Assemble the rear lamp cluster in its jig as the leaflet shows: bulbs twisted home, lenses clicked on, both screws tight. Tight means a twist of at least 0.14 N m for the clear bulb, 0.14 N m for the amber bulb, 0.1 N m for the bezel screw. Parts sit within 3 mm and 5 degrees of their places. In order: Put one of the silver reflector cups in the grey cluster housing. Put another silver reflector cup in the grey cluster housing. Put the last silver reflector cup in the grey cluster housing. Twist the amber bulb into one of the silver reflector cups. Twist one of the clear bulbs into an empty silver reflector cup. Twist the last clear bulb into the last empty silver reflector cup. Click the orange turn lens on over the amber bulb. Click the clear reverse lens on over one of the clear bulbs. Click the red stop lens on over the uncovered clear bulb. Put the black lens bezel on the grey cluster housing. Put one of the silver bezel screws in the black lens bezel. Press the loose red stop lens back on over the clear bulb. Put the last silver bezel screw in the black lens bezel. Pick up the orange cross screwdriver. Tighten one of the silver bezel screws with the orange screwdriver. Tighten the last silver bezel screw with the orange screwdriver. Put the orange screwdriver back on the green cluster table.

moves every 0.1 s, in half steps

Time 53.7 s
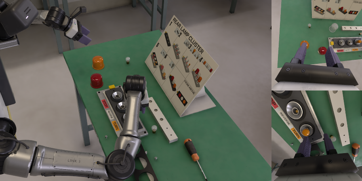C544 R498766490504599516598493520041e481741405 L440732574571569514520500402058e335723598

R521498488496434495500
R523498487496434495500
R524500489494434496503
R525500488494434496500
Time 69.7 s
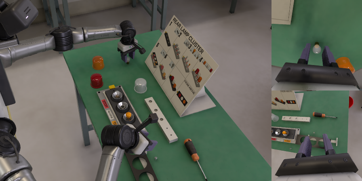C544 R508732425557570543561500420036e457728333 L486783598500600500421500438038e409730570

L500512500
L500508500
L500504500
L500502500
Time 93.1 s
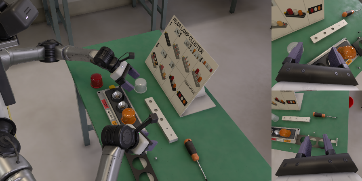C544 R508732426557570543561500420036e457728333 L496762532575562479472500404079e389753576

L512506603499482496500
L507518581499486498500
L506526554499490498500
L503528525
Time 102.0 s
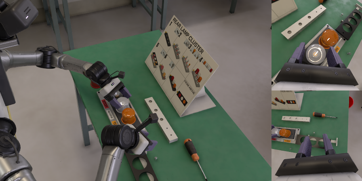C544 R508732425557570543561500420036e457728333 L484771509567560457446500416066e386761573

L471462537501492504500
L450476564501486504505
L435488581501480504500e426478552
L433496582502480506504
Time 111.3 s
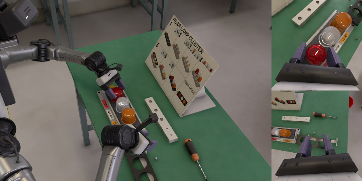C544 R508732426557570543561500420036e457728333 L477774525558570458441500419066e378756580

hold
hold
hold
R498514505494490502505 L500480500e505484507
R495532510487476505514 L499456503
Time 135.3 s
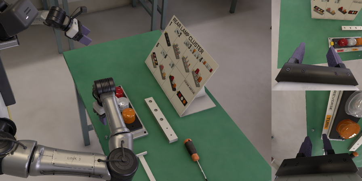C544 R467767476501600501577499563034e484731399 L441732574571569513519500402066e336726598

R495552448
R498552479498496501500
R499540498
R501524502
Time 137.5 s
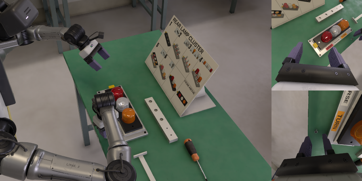C544 R466779471500600500576500566034e482738391 L461750546567568469459500409078e358741593

L552548422499550498500
L543542434499542498500
L533532451499532498500
L520520469499520498500
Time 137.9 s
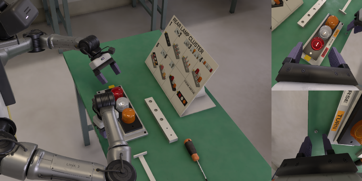C544 R466779471500600500576500566034e482737391 L470759532555567450433500426078e372748587

L511512483500512500500
L505508492500506500500
hold
hold
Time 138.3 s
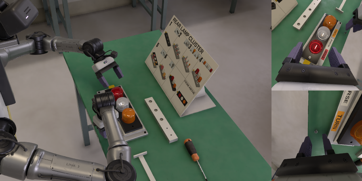C544 R466779471500600500576500566034e482737391 L472761530553566447429500430078e374749586

L500500500
hold
hold
L506508493
L512518487500502500500
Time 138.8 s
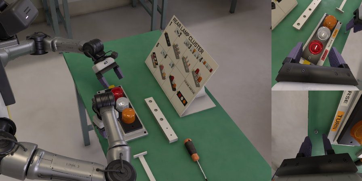C544 R466779471500600500576500566034e482737391 L473762529552566447429500430078e375749585

L517528478
L520534475500502500497
L518538480
L512536487500500500495
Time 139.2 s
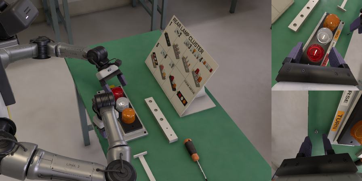C544 R466779471500600500576500566034e482737391 L476769524552566446428500431074e379753582

R500500500 L505528496
L502520499
L500514500
L500508500
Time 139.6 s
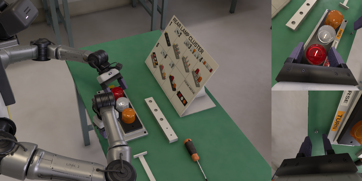C544 R466779471500600500576500566034e482737391 L477773524552566446428500431073e379755580

hold
L500500500
L500500500500500500471
hold
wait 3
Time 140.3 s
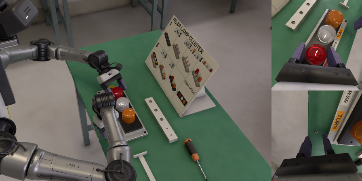C544 R466779471500600500576500566034e482737391 L477774524552566446428500431061e378756580

hold
hold
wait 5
L500504500
L500508500
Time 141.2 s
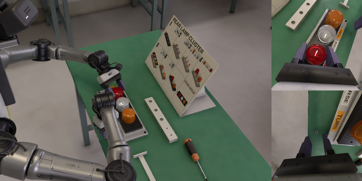C544 R466779471500600500576500566034e482737391 L477774524552566446428500431056e378756580

L500508500
L500508500
hold
hold
L500502500
L500498500
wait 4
L500496500
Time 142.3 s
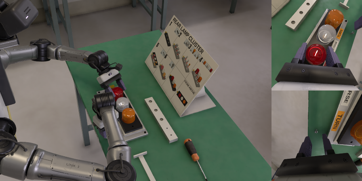C544 R466779471500600500576500566034e482737391 L477774524552566446428500431056e378756580

hold
hold
L500496500
hold
hold
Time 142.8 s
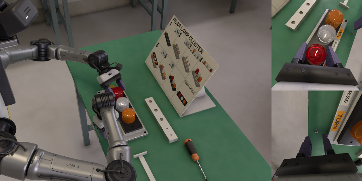C544 R466779471500600500576500566034e482737391 L477774524552567446428500431056e379755580

L500496500500500500500
hold
hold
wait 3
L501500502
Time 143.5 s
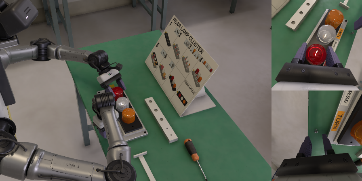C544 R466779471500600500576500566034e482737391 L477773524552567446428500431056e379755580

L501502502
L500502500
L500502500
hold
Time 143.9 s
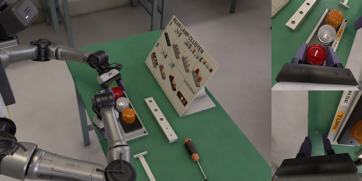C544 R466779471500600500576500566034e482737391 L477774524552566446428500431056e378756580

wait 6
L500502500502500499514
L500502500502500499510
hold
hold
hold
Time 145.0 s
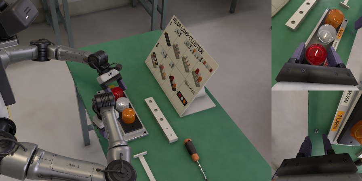C544 R466779471500600500576500566034e482737391 L477774524552566446428500431066e378756580

hold
hold
hold
L500478500
L499456503500498500500
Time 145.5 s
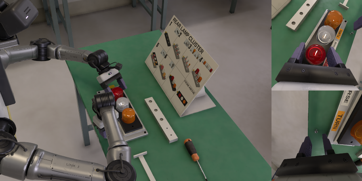C544 R466779471500600500576500566034e482738391 L477771524552566446428501431066e379755581

L489434517501490502500
L477426535501480502500
L463430553501470502500
L454444565499464503500
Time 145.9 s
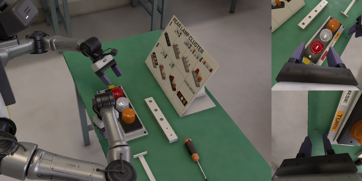C544 R466779471500600500576500566034e482737391 L471757532560567456441500420066e374748586

L450452571499460503500
L449454573500458500500
L448454576501456502500
L446456577501456502500
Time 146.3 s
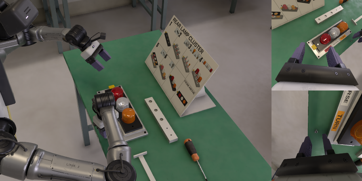C544 R466779471500600500576500566034e482737391 L460747548569568477468500405066e360741593

L448456576501456502500
L446456577501456502500
L446456577501458502500
L447456574501458502500e440454512
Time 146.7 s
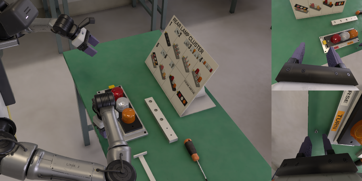C544 R466779471500600500576500566034e482737391 L448738564573569500500500400066e346733597

L455462562501464502500e452456510
L463470549501472502500e465468505
L476482533501482502500
L486488518500490500500
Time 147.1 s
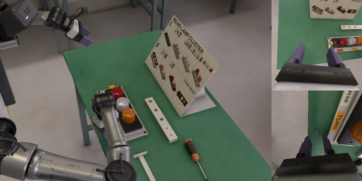C544 R466779471500600500576500566034e482738391 L441732573571569513518500402066e338726598

L493496509500494500500
L497498503
hold
hold
R500510500501502502494
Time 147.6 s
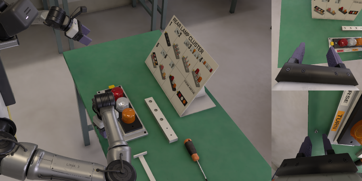C544 R466779471500600500576500565034e482738391 L441732574571569514520500402066e337725598

R498522501501502502488
R497532499
R497536499
R500530500
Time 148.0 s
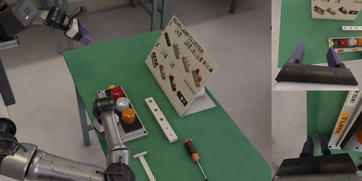C544 R466786471500600500576500565022e481741391 L441732574571569514520500402066e337725598

R500522500
R500512500
R500508500
hold
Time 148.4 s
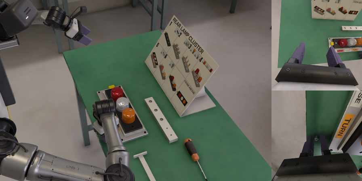C544 R466788471500600500576500565022e480742391 L441732574571569514520500402066e337725598

R500502500
R500500500500500500484
hold
hold
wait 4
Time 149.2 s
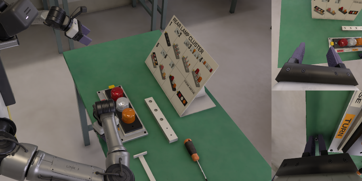C544 R466788471500600500576500565010e480743391 L441732574571569514520500402066e337725598

hold
hold
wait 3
R500478500
R507456502
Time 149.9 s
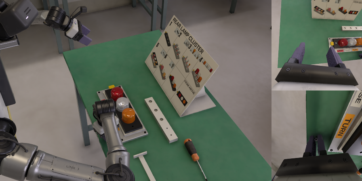C544 R466787471499600500576500565010e480742391 L441732574571569514520500402066e337725598

R539448513502502499500
R571456524500504500500
R593468531500504500500
R598482531500504500500
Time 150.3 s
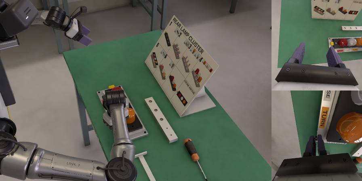C544 R479778475499600500577500563010e483736394 L441732574571569514520500402066e337725598

R583492526501504497500
R564496521501502497500 L500500500
R542498514
R526500507500502500500
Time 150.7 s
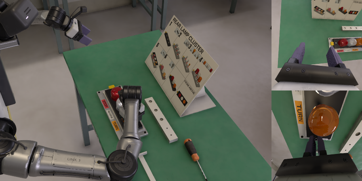C544 R493776480500600500579500562010e483733399 L441732574571569514520500402066e337725598

R512502504
R503506501
R500506500
R499506498
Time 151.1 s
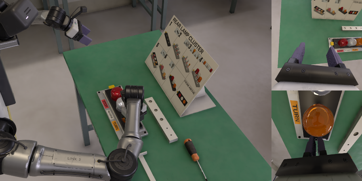C544 R494777480500600500579500561010e483734399 L441732574571569514520500402066e337725598

hold
hold
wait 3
R500502500
R500506500
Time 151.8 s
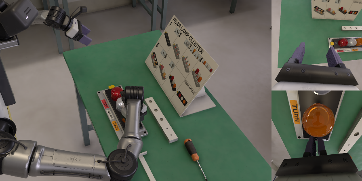C544 R494778480500600500579500561010e483734399 L441732574571569514520500402066e337725598

R500510500
R500512500
R500512500
R501510502
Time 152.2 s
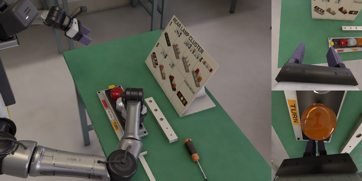C544 R494780480500600500579500561010e483735399 L441732574571569514520500402066e337725598

R501506502
R500504500
hold
hold
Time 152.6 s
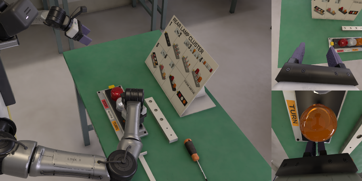C544 R495781480500600500579500561010e483735399 L441732574571569514520500402066e337725598

R500500500500500500515
R500500500500500500506
hold
hold
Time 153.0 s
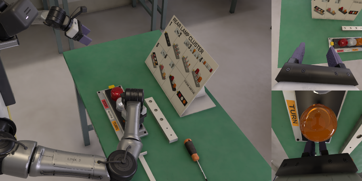C544 R495781480500600501579500561016e483735399 L441732574571569514520500402066e337725598

hold
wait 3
R500478500
R500454496502502499500
R505430479510514498500
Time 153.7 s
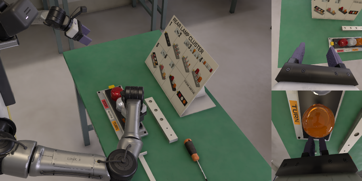C544 R494776480500600501579499561016e483733399 L441732574571569514520500402066e337725598

R508422459516530498500
R512426442525544497500
R513440435529552497500
R515452432533554496500
